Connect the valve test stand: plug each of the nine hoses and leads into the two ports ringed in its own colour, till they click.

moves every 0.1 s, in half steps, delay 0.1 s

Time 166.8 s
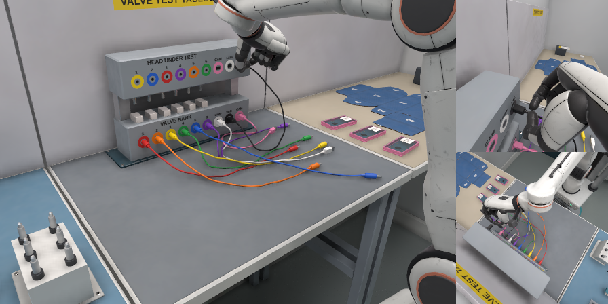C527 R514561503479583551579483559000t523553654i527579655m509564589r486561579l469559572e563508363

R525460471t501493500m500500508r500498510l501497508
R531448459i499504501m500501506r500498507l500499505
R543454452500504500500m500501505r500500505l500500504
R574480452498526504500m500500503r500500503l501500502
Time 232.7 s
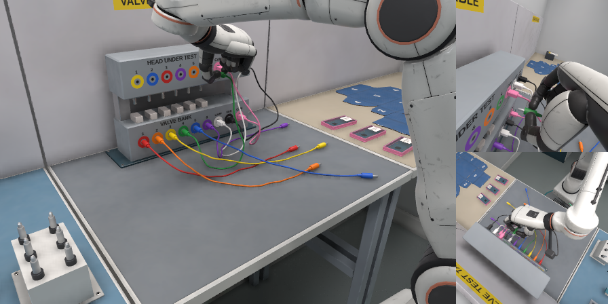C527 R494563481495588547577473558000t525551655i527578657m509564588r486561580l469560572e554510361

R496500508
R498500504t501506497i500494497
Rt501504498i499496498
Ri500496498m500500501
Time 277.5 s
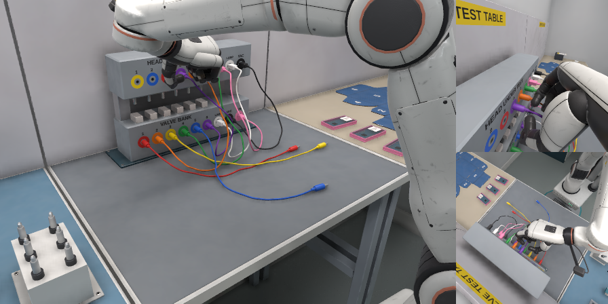C527 R474562472487581556577473558009t524545654i525588657m509562605r486558591l469556585e548512358

R534450459r500499502
R546446452497498500500
R571444467483486498500
R595448489466472497500
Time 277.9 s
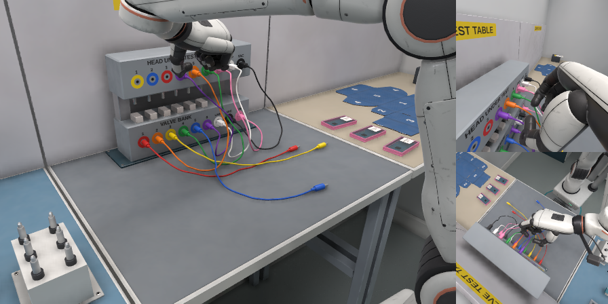C527 R481552464486582556576473559009t524545654i525588657m509562605r486557594l469555585e557507352

R607460510459464495500
R603480521461462493500
R602498530464460491500
R602514535470456489500
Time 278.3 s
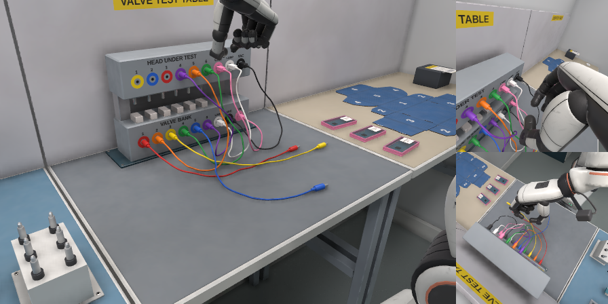C527 R502545463479594527558490581009t524545654i525588657m509562605r486557594l469555585e573504344

R600530539477456491500
R600546542485454494500
R597558542490454498500
R589566538494456502500
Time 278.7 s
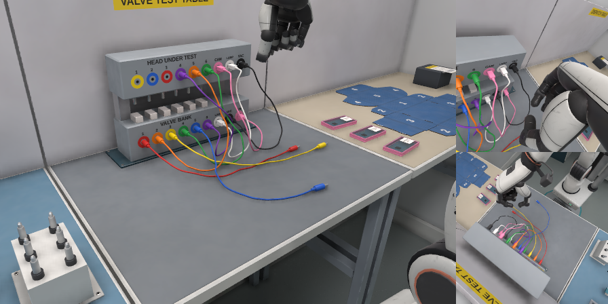C527 R523551470480598501526504597009t524545654i525588657m509562605r486557594l469555585e577504344

R578570534499458508500
R568576532502460512500i501500500
R561576530501464514500
R557582528500464516500i500500499
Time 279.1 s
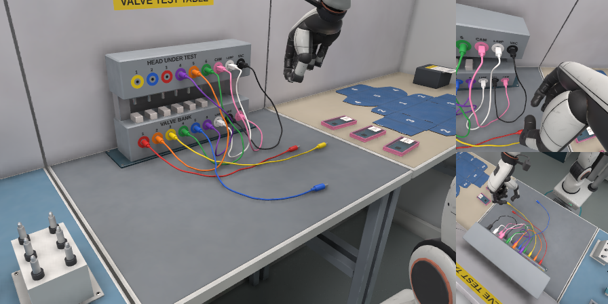C527 R539566478477597491491507599009t524545654i525588657m509562605r486557594l469555585e578504349

R554586528500464518500
R550594529499464521500i499500500
R546598527498464525500
R539602525496462524500
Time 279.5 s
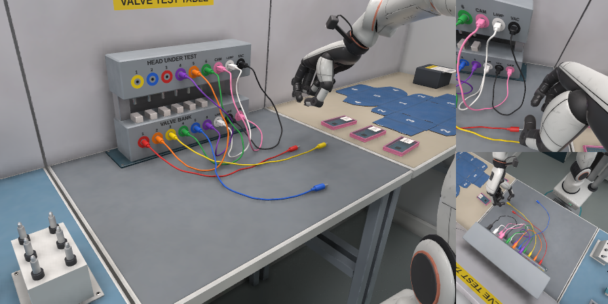C527 R551584484468593483463504593009t524545654i525588656m508562605r486557594l469555585e582507364

R526592515495468519500
R512576505496474514500
R503544500498486507500
R499516498498496501500
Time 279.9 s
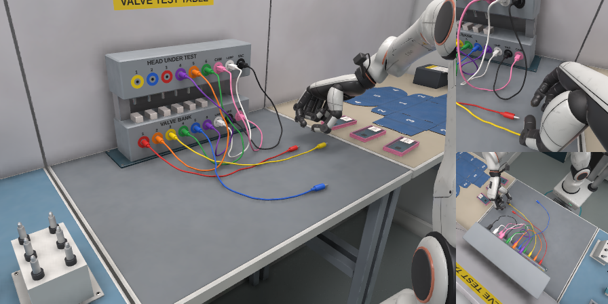C527 R556604488460587471441500580009t524545654i525588657m508562605r486557594l469555585e588517385

R499500496
hold
hold
hold
